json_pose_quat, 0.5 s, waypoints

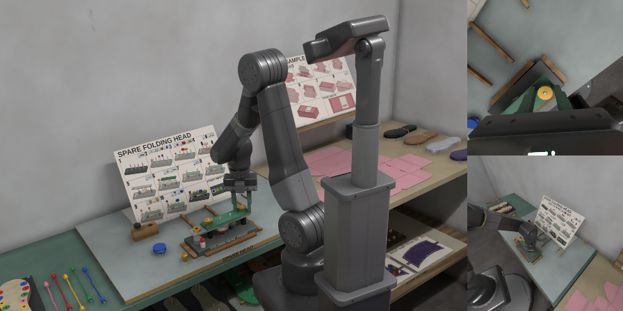R 429 40 906, 0 0 -100, -47 -89 0, 38. Base. Camera -876 551 1699, 86 -33 -39, -38 -92 -7
{"arm": {"position": [0.429, 0.040, 0.906], "rotation": [0.001, -0.971, 0.240, -0.001], "gripper": 0.038}, "base": [0.000, 0.000, 0.000]}

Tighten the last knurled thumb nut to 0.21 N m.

{"arm": {"position": [0.429, 0.040, 0.907], "gripper": 0.000}}
